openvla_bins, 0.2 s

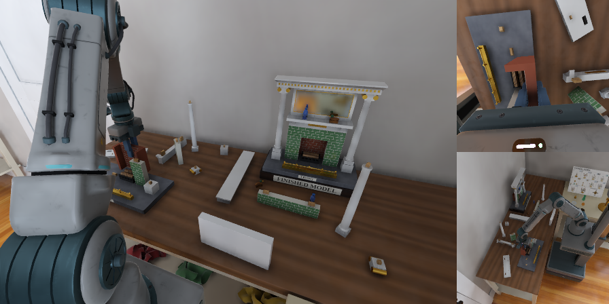R -352 1 808, 1 85 52, 40 -48 78, 16. Base. Camera 525, -2 -85 -52

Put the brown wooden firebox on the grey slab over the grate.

127 133 130 128 128 128 0 128 128 128
